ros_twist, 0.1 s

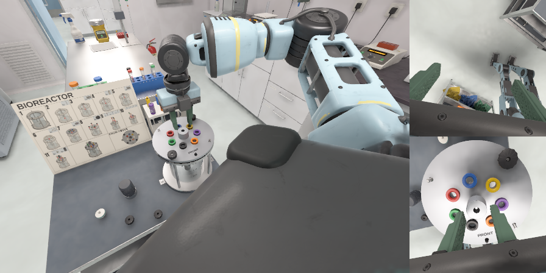R 455 -323 264, 0 0 -100, -36 -93 0, 39. L 308 411 385, 0 0 -100, 0 -100 0, 110. Base. Head -49 45. Camera 134 -61 617, 46 -53 -71, -76 -65 0

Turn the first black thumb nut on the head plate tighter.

right_twist: {linear: {x: 0.036, y: -0.077, z: -0.002}, angular: {x: -0.03, y: 0.02, z: 1.23}}
right_gripper: {position: 0.039}
left_twist: {linear: {x: 0.000, y: 0.000, z: 0.000}, angular: {x: 0.00, y: 0.00, z: 0.00}}
left_gripper: {position: 0.110}
cmd_vel: {linear: {x: 0.000, y: 0.000}, angular: {z: 0.00}}
head: {pan: 0.00, tilt: 0.00}
